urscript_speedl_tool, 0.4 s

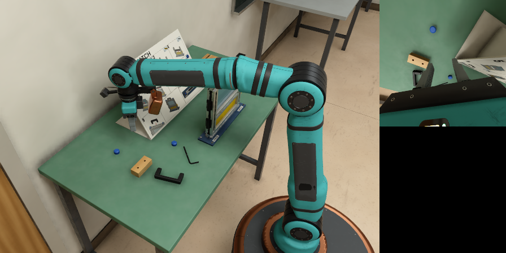R -208 843 918, 1 100 0, -10 0 100, 45. Camera 977, 0 68 73, 100 0 0

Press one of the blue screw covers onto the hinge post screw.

speedl(in_tool([0.131, -0.020, 0.134, 0.00, 0.00, -0.25]), a=5)
rq_move(150)
